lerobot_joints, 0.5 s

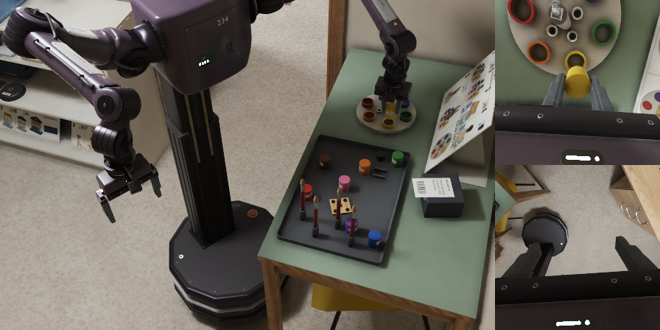R joints -11 132 8 105 -71 38 119, 424 -418 430, 0 0 -100, 0 -100 0, 110. L joints 92 87 -127 92 -59 -7 -144, 322 540 107, -6 10 -99, 86 50 0, 35. Torso joints 914. Base. Camera 1311 -625 1447, -59 35 -73, 57 82 -8
{"right_j1.pos": -10.9, "right_j2.pos": 131.8, "right_j3.pos": 7.9, "right_j4.pos": 105.3, "right_j5.pos": -71.1, "right_j6.pos": 37.5, "right_j7.pos": 118.9, "right_grip.pos": 100, "left_j1.pos": 91.6, "left_j2.pos": 86.7, "left_j3.pos": -126.5, "left_j4.pos": 92.2, "left_j5.pos": -59.1, "left_j6.pos": -6.7, "left_j7.pos": -144.5, "left_grip.pos": 31, "t1.pos": 913.9, "forward.pos": 0.0, "left.pos": 0.0, "turn_left.pos": 0.0}

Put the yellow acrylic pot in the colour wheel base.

{"right_j1.pos": -10.7, "right_j2.pos": 131.8, "right_j3.pos": 7.8, "right_j4.pos": 105.4, "right_j5.pos": -71.1, "right_j6.pos": 37.5, "right_j7.pos": 118.9, "right_grip.pos": 100, "left_j1.pos": 87.8, "left_j2.pos": 85.3, "left_j3.pos": -128.4, "left_j4.pos": 89.4, "left_j5.pos": -53.2, "left_j6.pos": -5.7, "left_j7.pos": -145.2, "left_grip.pos": 28, "t1.pos": 913.9, "forward.pos": 0.0, "left.pos": 0.0, "turn_left.pos": 0.0}
